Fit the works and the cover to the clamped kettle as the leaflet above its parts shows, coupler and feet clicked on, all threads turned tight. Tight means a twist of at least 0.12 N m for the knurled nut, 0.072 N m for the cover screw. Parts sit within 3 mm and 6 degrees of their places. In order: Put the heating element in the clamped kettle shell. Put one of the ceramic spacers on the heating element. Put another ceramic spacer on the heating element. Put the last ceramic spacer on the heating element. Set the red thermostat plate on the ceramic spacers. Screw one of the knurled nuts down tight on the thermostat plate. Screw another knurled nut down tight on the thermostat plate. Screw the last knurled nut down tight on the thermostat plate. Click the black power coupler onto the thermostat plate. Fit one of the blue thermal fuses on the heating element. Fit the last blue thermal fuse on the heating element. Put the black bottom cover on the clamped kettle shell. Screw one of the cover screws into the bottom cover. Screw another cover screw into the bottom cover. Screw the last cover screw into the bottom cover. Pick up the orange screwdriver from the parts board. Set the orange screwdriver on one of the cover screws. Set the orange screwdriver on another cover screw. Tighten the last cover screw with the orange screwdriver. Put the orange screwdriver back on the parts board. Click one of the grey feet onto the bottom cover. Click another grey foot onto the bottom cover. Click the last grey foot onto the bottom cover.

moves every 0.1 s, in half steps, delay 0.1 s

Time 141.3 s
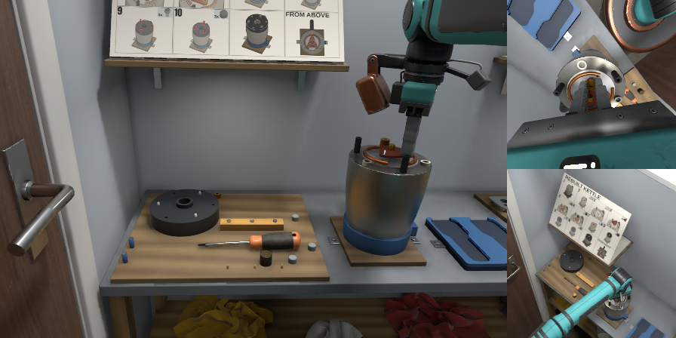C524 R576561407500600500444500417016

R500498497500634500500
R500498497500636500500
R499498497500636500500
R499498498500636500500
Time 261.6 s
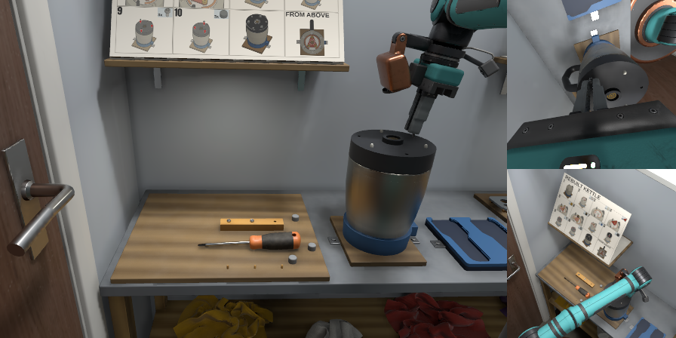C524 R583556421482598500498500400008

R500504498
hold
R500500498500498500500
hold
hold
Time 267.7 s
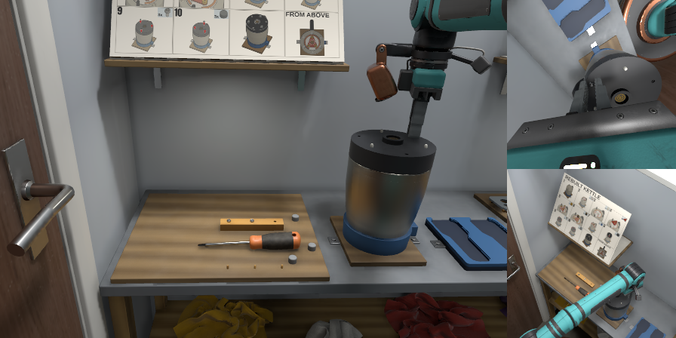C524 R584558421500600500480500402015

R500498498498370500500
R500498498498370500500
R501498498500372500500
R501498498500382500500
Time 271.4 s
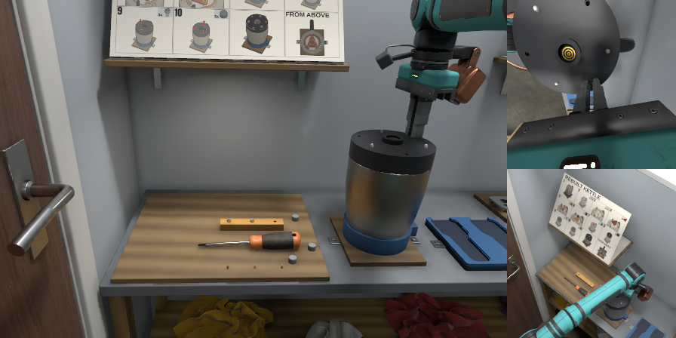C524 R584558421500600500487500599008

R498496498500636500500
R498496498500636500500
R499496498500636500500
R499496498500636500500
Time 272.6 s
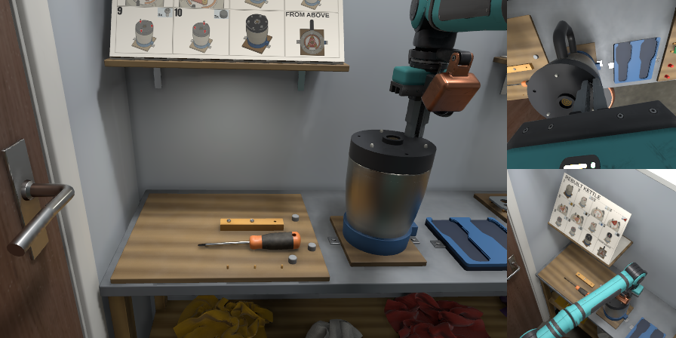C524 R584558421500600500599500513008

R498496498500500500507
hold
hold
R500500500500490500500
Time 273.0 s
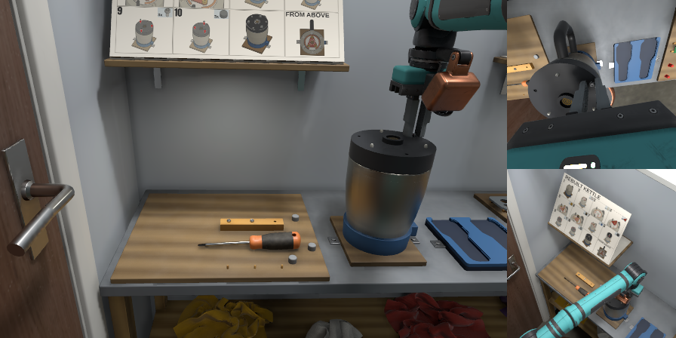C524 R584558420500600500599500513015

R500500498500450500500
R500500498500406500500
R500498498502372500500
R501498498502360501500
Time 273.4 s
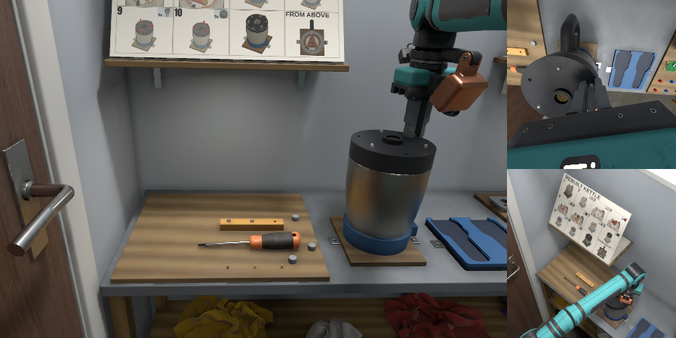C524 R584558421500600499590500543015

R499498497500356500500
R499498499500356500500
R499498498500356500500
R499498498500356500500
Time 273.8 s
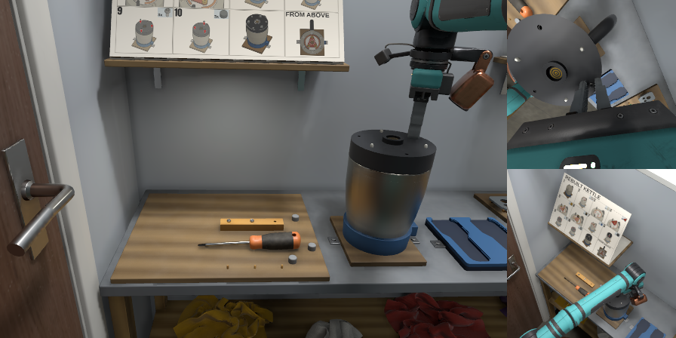C524 R584558421500600500530500596015

R500498498502356500500
R500498498502356500500
R500498498502358500500
R499498497500358500500
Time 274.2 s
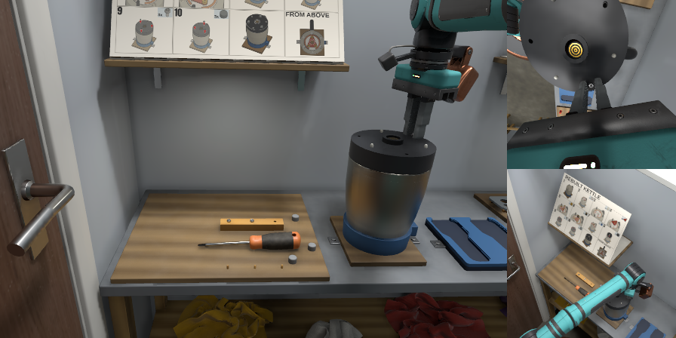C524 R584558421500600500449500586015

R500498497500358500500
R499498499500356500500
R501498497500356500500
R499498498500356500500
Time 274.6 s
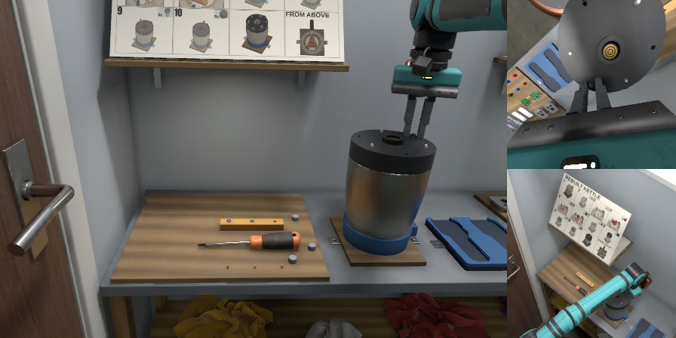C524 R584558421500600500402500521015

R500498498500356500500
R500498498500356500500
R501498498500358500500
R501498498500358500500
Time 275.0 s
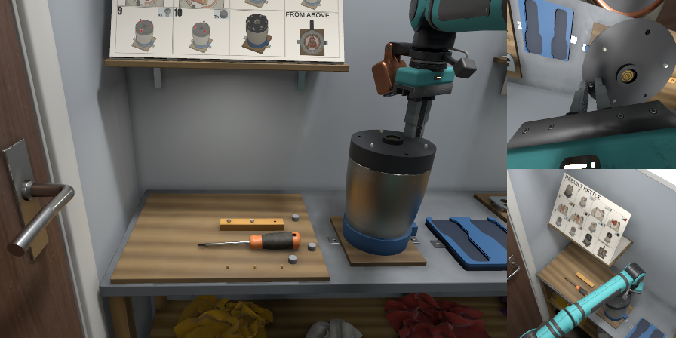C524 R584558421500600500418500442015

R500498497500358500500
R499498498498356501500
R499498498498356501500
R500498498500356500500
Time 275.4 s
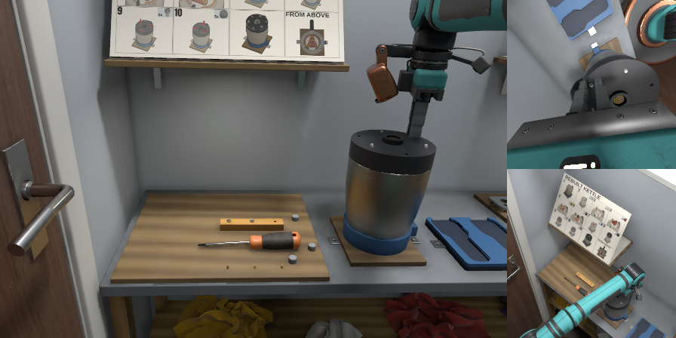C524 R584558420500600500487500401015

R500498498500356500500
R500498498500362500500
R501498498500382500500
R500498500500410500500
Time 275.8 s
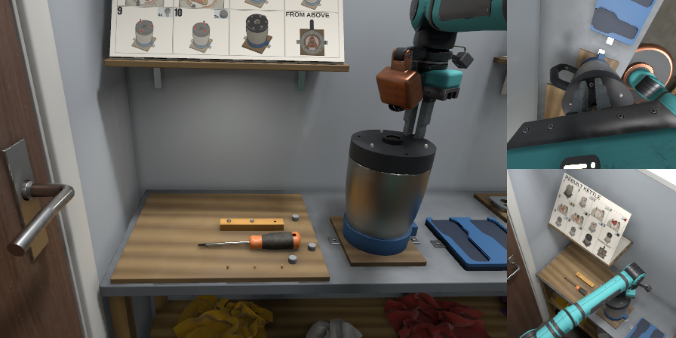C524 R584558421500600500563500423015

R500498497500446500500
hold
R499498498
hold
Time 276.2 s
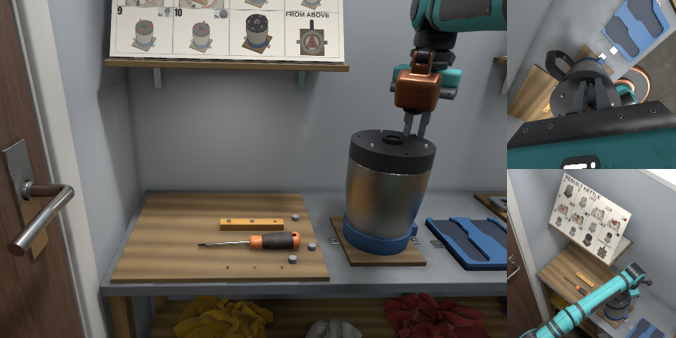C524 R584558421500600500584500446015

R499498498500500500500
hold
R501498497500500500485
hold
hold
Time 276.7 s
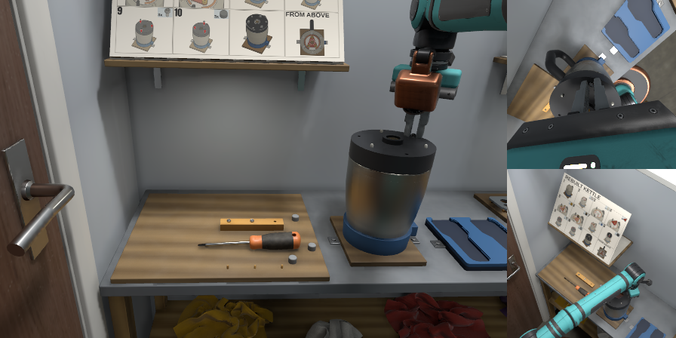C524 R584558421500600500585500447008

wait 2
R499498498500526500500
R499498498500570500500
R499498498500608500500
R499498498500628500500
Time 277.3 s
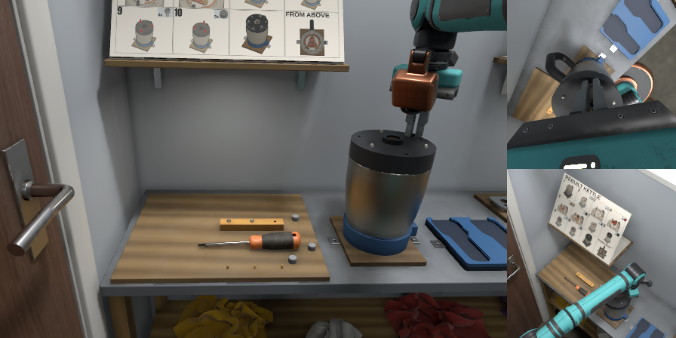C524 R584558421500600500577500436008

R498498499500634500500
R498498499500636500500
R499498497502636501500
R498498498502636500500
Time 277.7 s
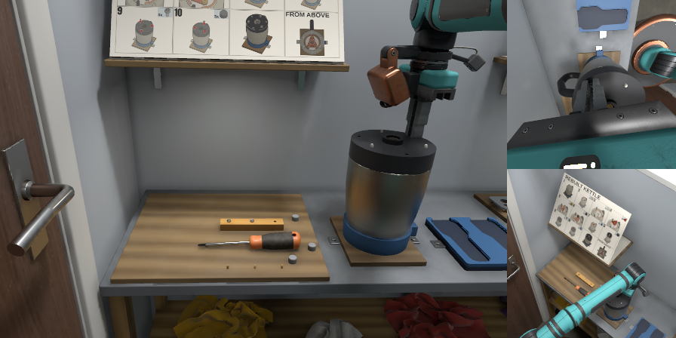C524 R584558421500600499512499401008

R500498498502636500500
R499498498500636500500
R499496498500634500500
R499496498500634500500
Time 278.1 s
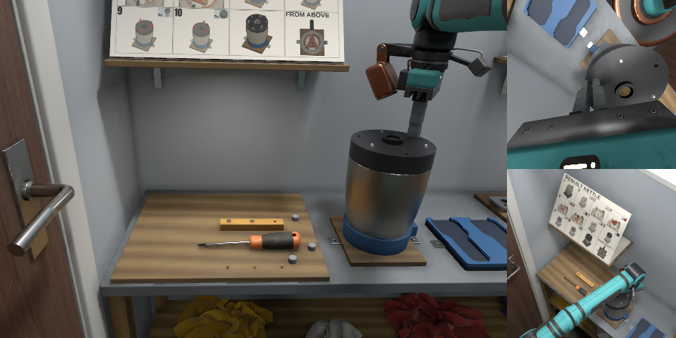C524 R584558421500600500438500421008

R498496499501636498500
R498496499501636498500
R499496497501636498500
R498496498500636500500
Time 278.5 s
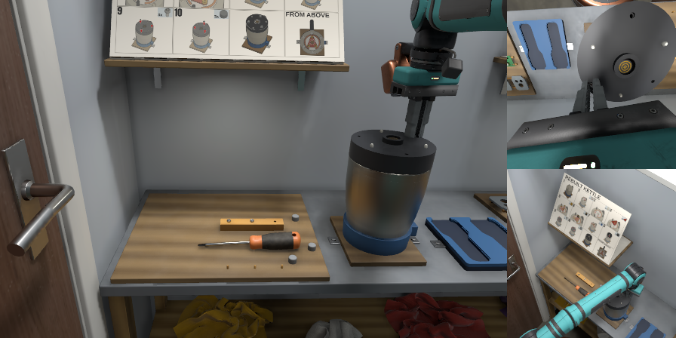C524 R584558421500600500401500488008

R498496498500636500500
R499496498500636500500
R499496498500636500500
R499496498500636500500
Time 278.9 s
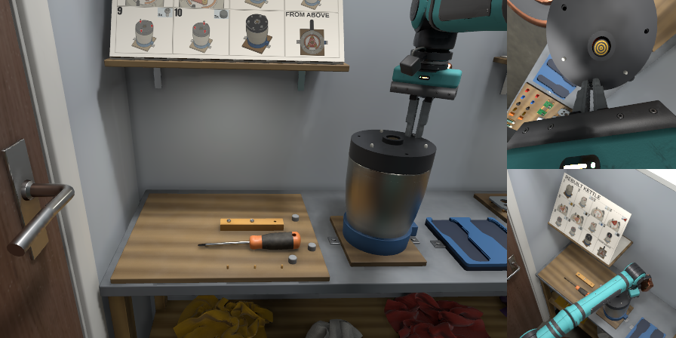C524 R584558421500600500421500561008

R498496499500636500500
R498496499500636500500
R499496497500636500500
R498496498500636500500
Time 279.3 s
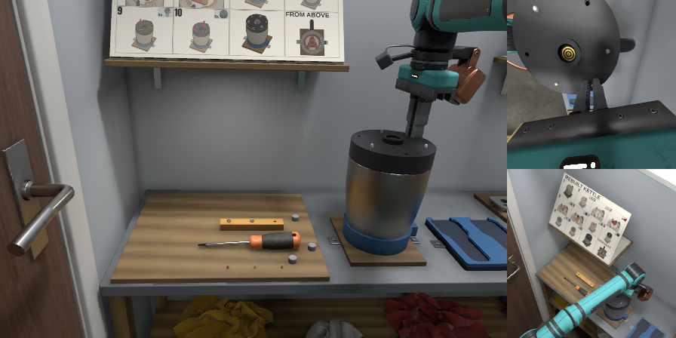C524 R584558421500600500487500599008

R498496498500636500500
R499496498500636500500
R499496498500636500500
R499496498500636500500
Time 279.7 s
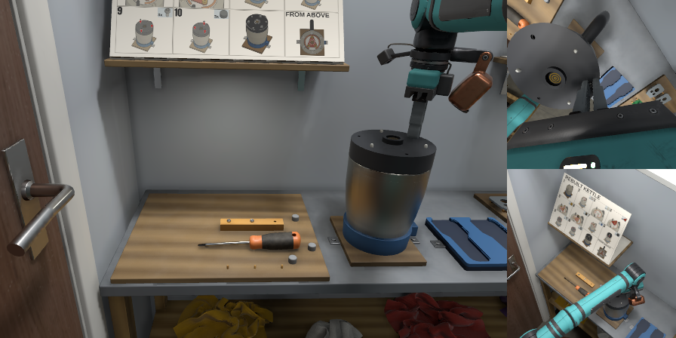C524 R584558421500600500561500579008

R498496499500616500500
R498496499500584500500
R499496497500550500500
hold
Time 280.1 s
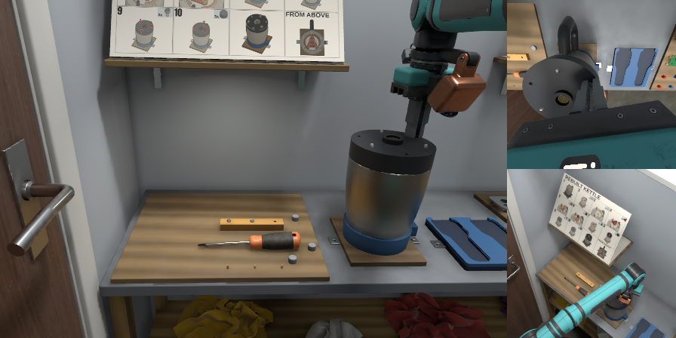C524 R584558421500600500597500523008

hold
hold
hold
R498496498500500500510
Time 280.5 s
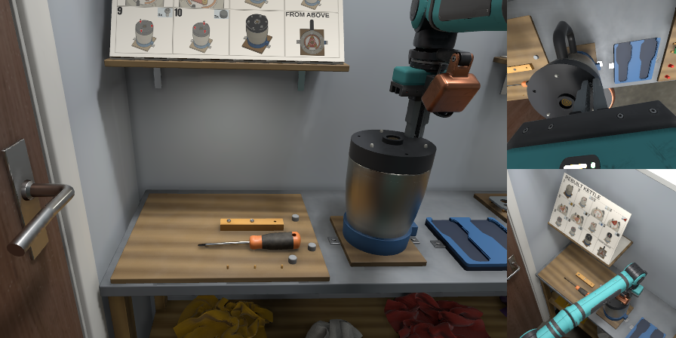C524 R584558421500600500599500513008

R498496498500500500507
hold
hold
R500500500500490500500
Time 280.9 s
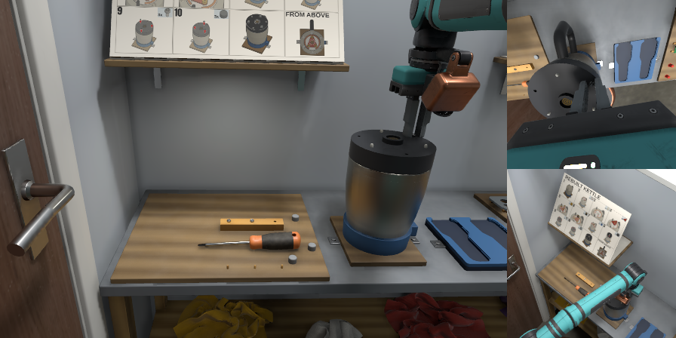C524 R584558420500600500599500513015

R500500498500450500500
R500500498500404500500
R500498498500372500500
R501498498500360500500
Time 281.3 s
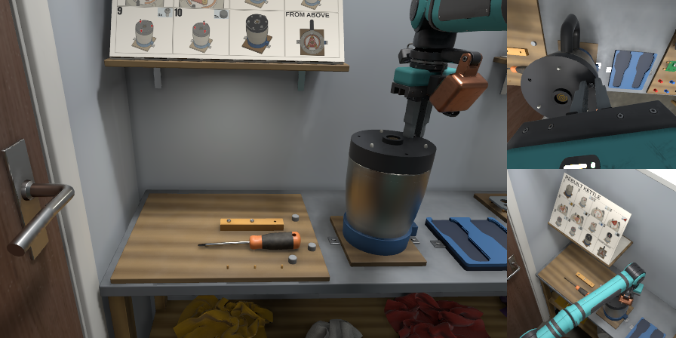C524 R584558421500600500590500543015

R499498497500358500500
R500498497500356500500
R499498498500356500500
R499498498500356500500
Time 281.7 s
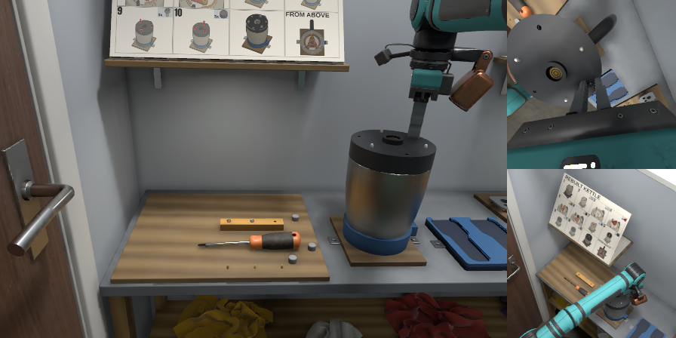C524 R584558420500600499530500595015

R500498498502356500500
R500498498502356500500
R498498498502356500500
R499498497500358500500
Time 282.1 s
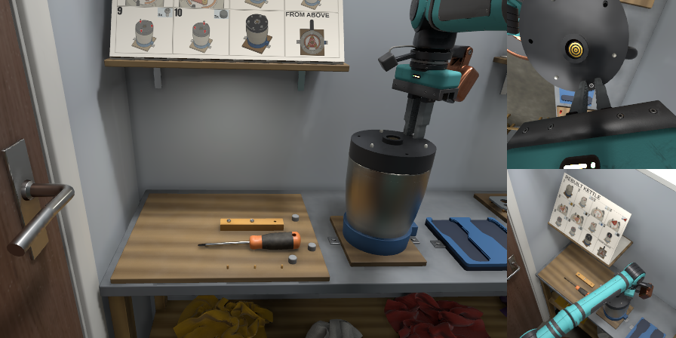C524 R584558421500600500450500586015

R500498497500358500500
R500498497500358500500
R499498498500356500500
R499498498500356500500
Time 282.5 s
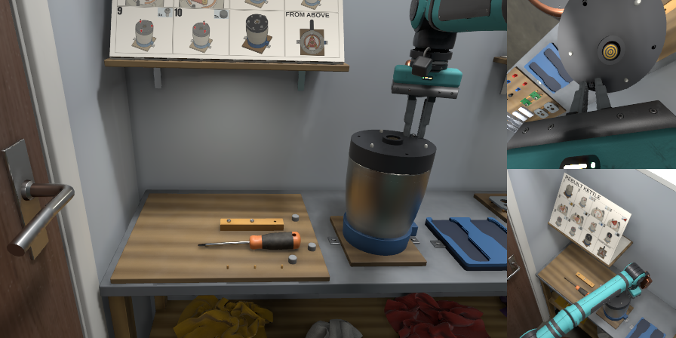C524 R584558420500600500402500522015

R500498498500356500500
R500498498500356500500
R501498498500356500500
R501498498500356500500
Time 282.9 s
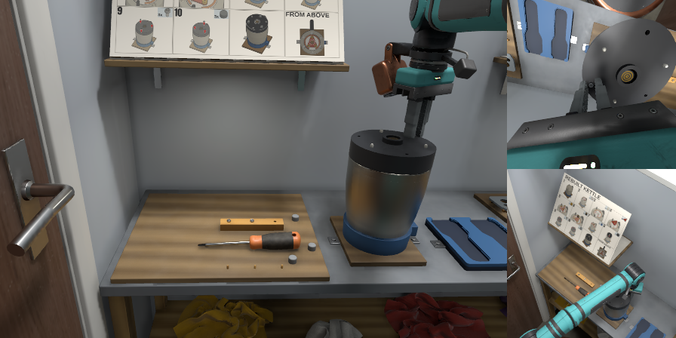C524 R584558421500600500418500442015

R501498498499358502500
R499498498498358501500
R499498498500358500500
R500498498500356500500
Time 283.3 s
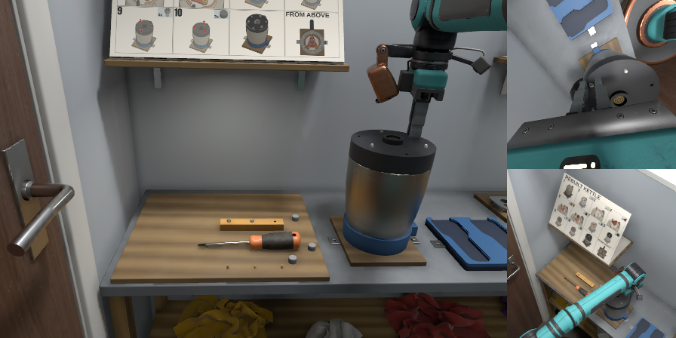C524 R584558421500600500487500401015

R500498498500356500500
R500498498500362500500
R498498499500382500500
R499498497500408500500
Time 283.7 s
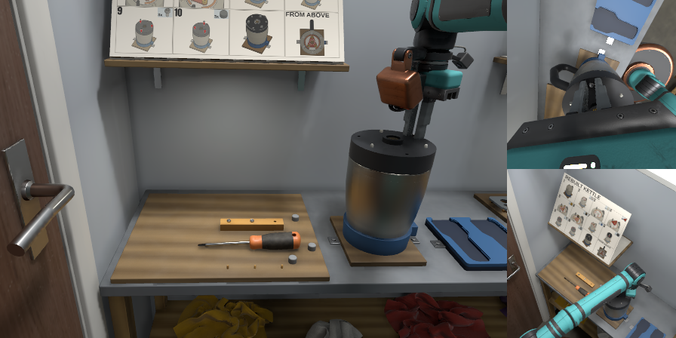C524 R584558421500600500563500422015

R499498499500444500500
hold
hold
hold
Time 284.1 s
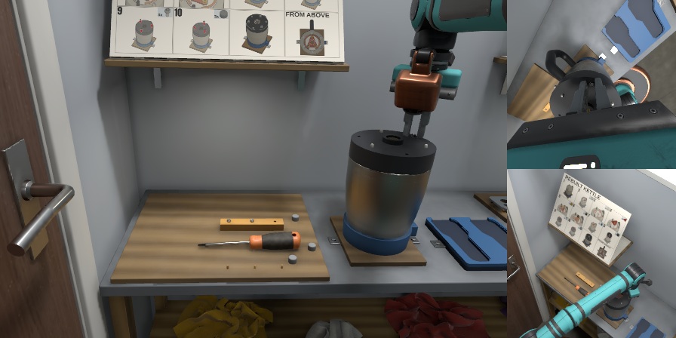C524 R584558421500600500585500447015

R501498497500502500485
hold
hold
hold
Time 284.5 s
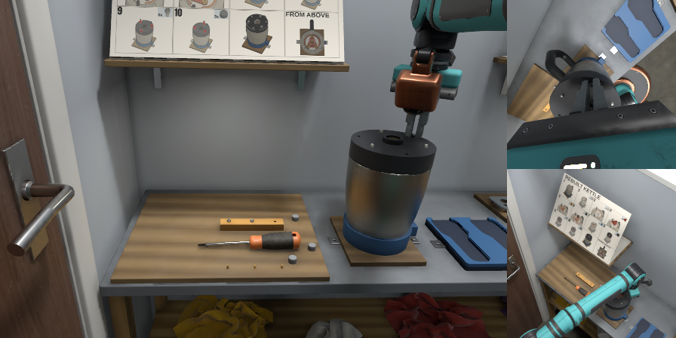C524 R584558421500600500584500446008

hold
R499498498500526500500
R499498498500568500500
R499498498500608500500
R499498498500628500500
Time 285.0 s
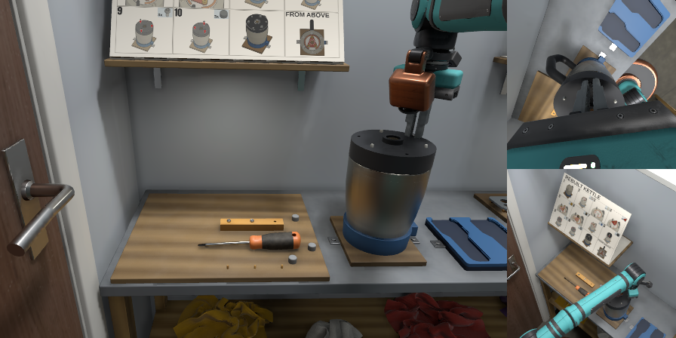C524 R584558421500600500571500430008

R498498499500634500500
R498498499500636500500
R499498497500636500500
R498498498500636500500
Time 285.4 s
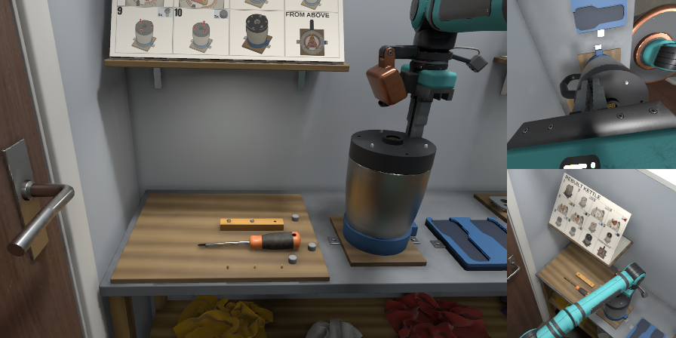C524 R584558421500600500503500400008

R500498498500636500500
R499498498500636500500
R499498498500636500500
R499498498500636500500
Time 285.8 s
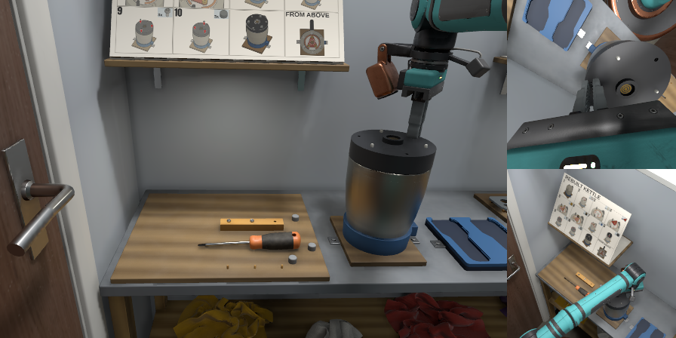C524 R584558421500600500431500427008

R498498499500636500500
R498498499500636500500
R499498497500636500500
R498498498500636500500
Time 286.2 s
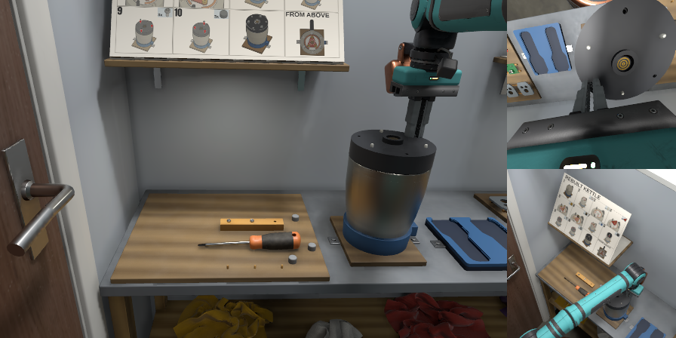C524 R584558421500600500400500497008

R498498498500636500500
R499498498500636500500
R499498498500636500500
R499498498500636500500
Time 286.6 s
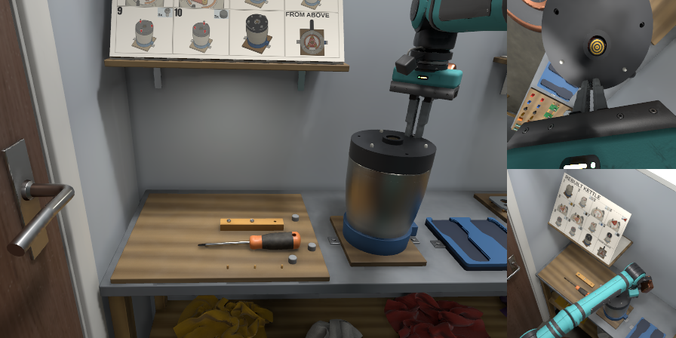C524 R584558421500600500427500568008

R498498499500636500500
R498498499500636500500
R499498497500636500500
R498498498500636500500
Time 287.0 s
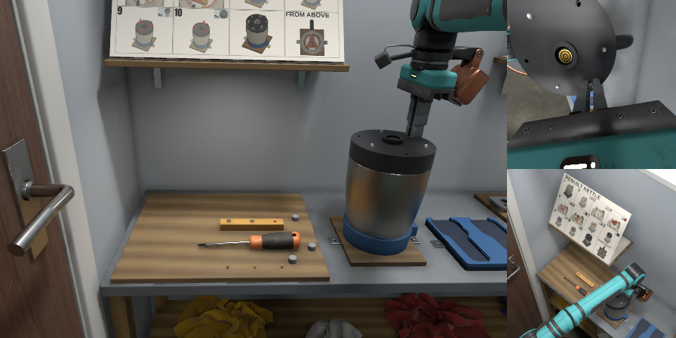C524 R584558421500600500497500600008

R498498498500636500500
R499498498500636500500
R499498498500636500500
R499498498500636500500
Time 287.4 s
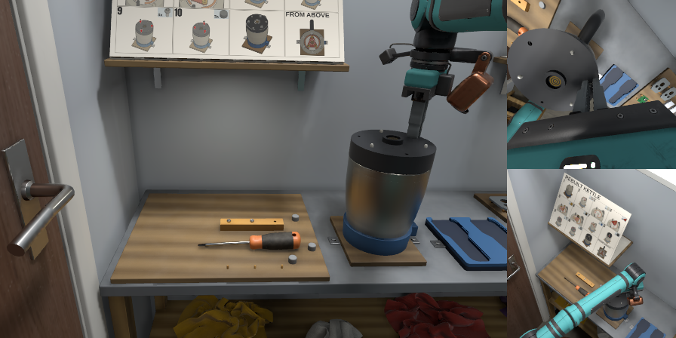C524 R584558421500600500568500573008

R499498499500616500500
R498498499500586500500
R499498497500550500500
hold
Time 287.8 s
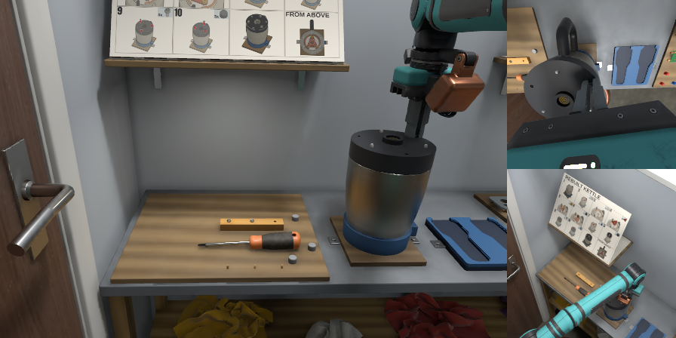C524 R584558421500600500598500519008

hold
hold
R498498498500500500510
R498498498500500500507
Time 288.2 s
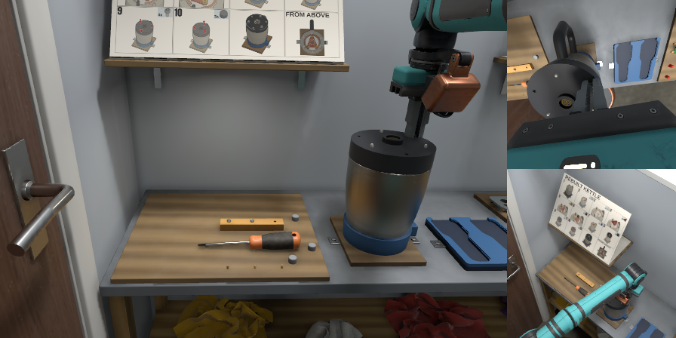C524 R584558421500600500599500513010

hold
R500498498500472500500
R500498498500426500500
R500498498500386500500
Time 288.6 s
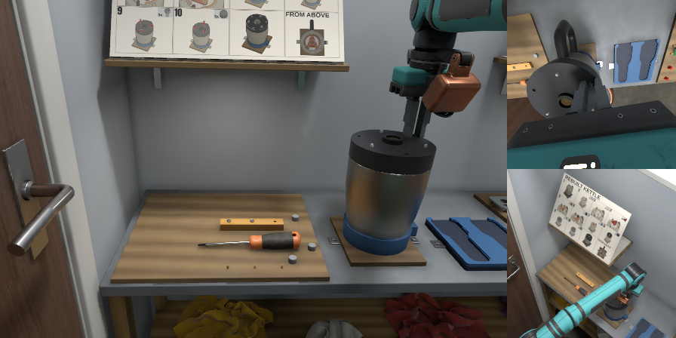C524 R584558420500600500598500520015

R500498500500364500500
R500498500500358500500
R498498499500356500500
R500498497500356500500
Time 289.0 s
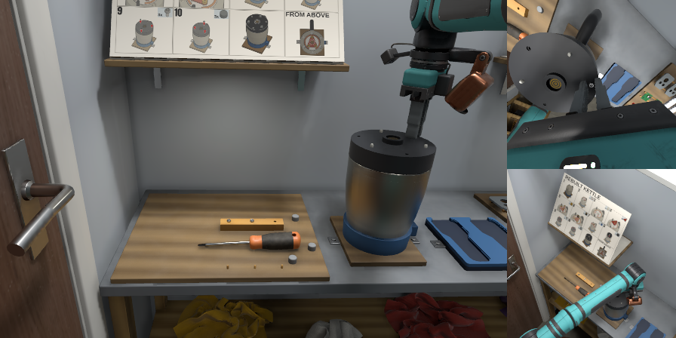C524 R584558421500600500558500582015

R498498497502356499500
R499498498502356499500
R500498498502356500500
R500498498500358500500
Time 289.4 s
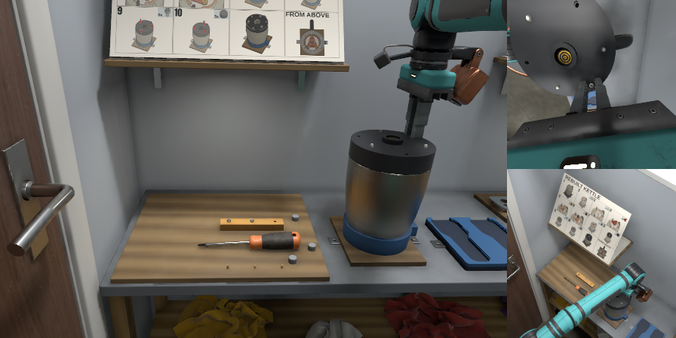C524 R584558421500600500478500598015

R501498498500358500500
R499498497500358500500
R500498497500356500500
R500498497500356500500
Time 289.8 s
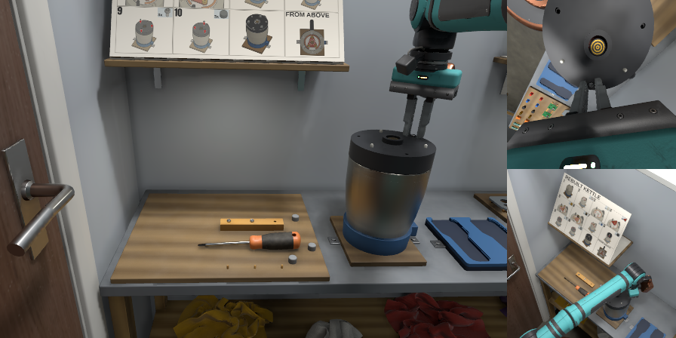C524 R584558421500600500414500551015

R499498498500356500500
R500498498500356500500
R500498498500356500500
R500498498500356500500
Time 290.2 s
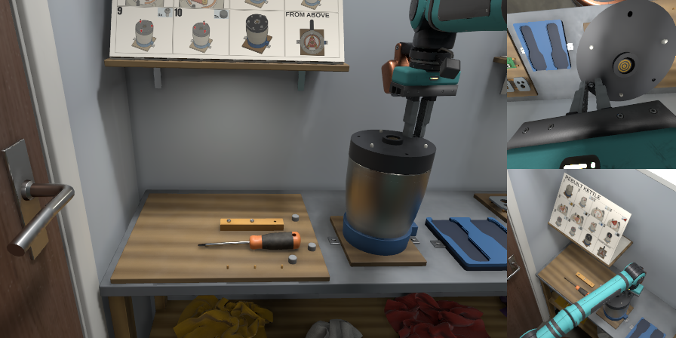C524 R584558421500600500405500470015

R501498498499358502500
R500498497499358502500
R499498499500358500500
R499498498500356500500
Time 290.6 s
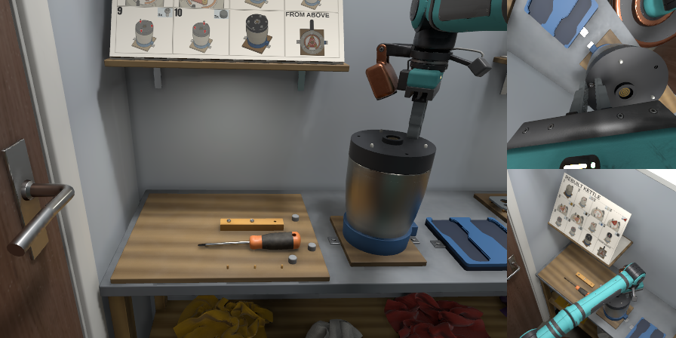C524 R584558421500600500457500410015

R499498498500356500500
R500498498500356500500
R500498498500356500500
R501498498500370500500
